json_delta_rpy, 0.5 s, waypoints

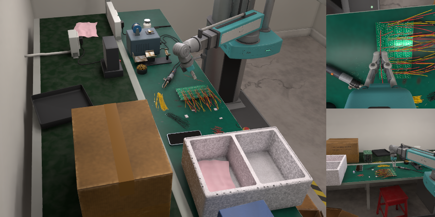R 286 -424 836, 0 45 -89, 100 -2 -1, 1. Camera 1736 -1051 1861, -74 24 -62, 28 96 3

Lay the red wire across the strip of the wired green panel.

{"arm": {"position": {"x": -0.2, "y": -0.3, "z": -22.9}, "rotation": {"roll": 0.0, "pitch": 0.0, "yaw": -0.2}, "grip": 0.00}}
